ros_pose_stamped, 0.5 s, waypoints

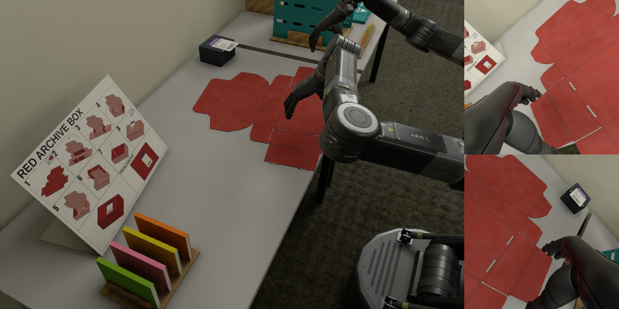R 578 -343 933, -21 -3 -98, 97 16 -21, 96, tips 15 -12 123, 21 106 124, 4 106 125, -13 107 122, -28 104 102. L 514 49 933, -21 -3 -98, -97 -16 21, 96, tips 15 12 123, 21 -106 124, 4 -106 125, -13 -107 122, -28 -104 102. Base. Camera 275 964 1647, 35 -63 -69, -89 -46 -3
right_pose: {position: {x: 0.5780, y: -0.3430, z: 0.9329}, orientation: {x: -0.645, y: -0.757, z: 0.079, w: 0.068}}
right_gripper: {position: 0.0960}
right_thumb: {thumb_x: 0.0150, thumb_y: -0.0121, thumb_z: 0.1231}
right_index: {index_x: 0.0211, index_y: 0.1057, index_z: 0.1242}
right_middle: {middle_x: 0.0040, middle_y: 0.1064, middle_z: 0.1253}
right_ring: {ring_x: -0.0125, ring_y: 0.1068, ring_z: 0.1216}
right_little: {little_x: -0.0281, little_y: 0.1044, little_z: 0.1022}
left_pose: {position: {x: 0.5136, y: 0.0485, z: 0.9326}, orientation: {x: 0.757, y: -0.645, z: -0.070, w: 0.079}}
left_gripper: {position: 0.0960}
left_thumb: {thumb_x: 0.0150, thumb_y: 0.0120, thumb_z: 0.1231}
left_index: {index_x: 0.0211, index_y: -0.1057, index_z: 0.1242}
left_middle: {middle_x: 0.0040, middle_y: -0.1062, middle_z: 0.1253}
left_ring: {ring_x: -0.0125, ring_y: -0.1069, ring_z: 0.1215}
left_little: {little_x: -0.0281, little_y: -0.1044, little_z: 0.1022}
base: {forward: 0.0000, left: 0.0000, turn_left: 0.000}

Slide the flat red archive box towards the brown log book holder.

right_pose: {position: {x: 0.6235, y: -0.3481, z: 0.9047}, orientation: {x: -0.645, y: -0.757, z: 0.079, w: 0.068}}
right_gripper: {position: 0.0825}
right_thumb: {thumb_x: 0.0150, thumb_y: -0.0011, thumb_z: 0.1242}
right_index: {index_x: 0.0211, index_y: 0.0940, index_z: 0.1255}
right_middle: {middle_x: 0.0040, middle_y: 0.0948, middle_z: 0.1253}
right_ring: {ring_x: -0.0125, ring_y: 0.0951, ring_z: 0.1216}
right_little: {little_x: -0.0281, little_y: 0.0960, little_z: 0.1064}
left_pose: {position: {x: 0.5552, y: 0.0676, z: 0.9046}, orientation: {x: 0.760, y: -0.642, z: -0.070, w: 0.080}}
left_gripper: {position: 0.0823}
left_thumb: {thumb_x: 0.0151, thumb_y: 0.0010, thumb_z: 0.1242}
left_index: {index_x: 0.0211, index_y: -0.0939, index_z: 0.1255}
left_middle: {middle_x: 0.0040, middle_y: -0.0947, middle_z: 0.1253}
left_ring: {ring_x: -0.0125, ring_y: -0.0951, ring_z: 0.1216}
left_little: {little_x: -0.0281, little_y: -0.0960, little_z: 0.1064}
base: {forward: -0.0001, left: 0.0000, turn_left: 0.000}
